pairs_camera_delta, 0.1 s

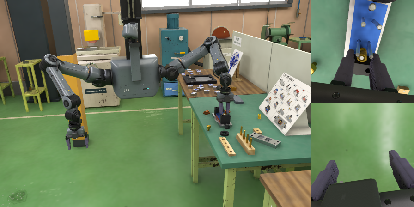R -465 260 1580, 4 93 36, -99 9 -11, 94. L 441 49 1667, 5 93 36, 100 -6 4, 30. Base. Camera 1574, -4 -93 -36

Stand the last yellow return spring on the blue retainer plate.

R: position x=+0 y=+0 z=+0 | L: position x=-1 y=-19 z=-7 rotation rx=+0.2 ry=-0.1 rz=+0.0 | base forward=+0 left=+0 turn_left=+0.0
